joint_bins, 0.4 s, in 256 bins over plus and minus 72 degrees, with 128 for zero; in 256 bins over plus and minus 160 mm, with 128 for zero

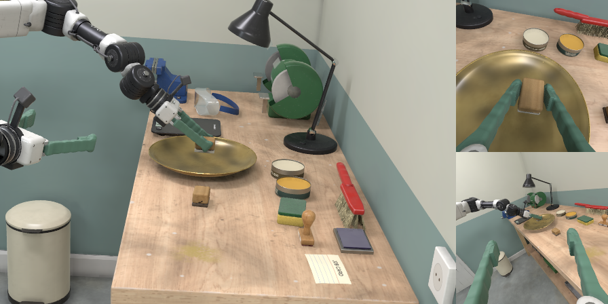R joints 42 52 17 124 -62 24 -101, 519 -265 300, 41 91 -13, 89 -42 -16, 124. L joints 117 47 -103 91 -31 -33 -63, 814 337 84, 78 -3 -62, -4 -100 0, 39. Torso joints 428. Camera 758 -1615 771, 6 94 -34, 100 -3 8

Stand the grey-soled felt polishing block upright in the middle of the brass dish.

128 128 128 128 128 128 128 255 126 130 127 126 132 130 125 60 128
